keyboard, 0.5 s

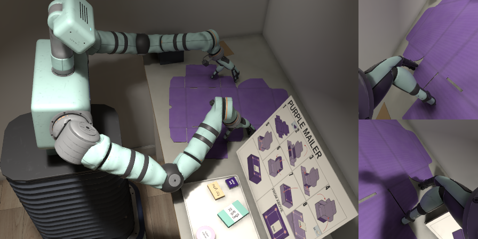R 216 1090 875, -9 100 -2, 96 10 26, 81, tips 13 -10 103, 18 89 104, 4 88 105. L 191 1090 1189, -9 100 1, -99 -9 8, 81, tips 13 10 103, 18 -90 104, 3 -90 105. Base. Camera 1956, 0 75 66, 100 0 0

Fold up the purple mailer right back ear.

R> d1 f1 s12 q6 L> a33 s17 q6
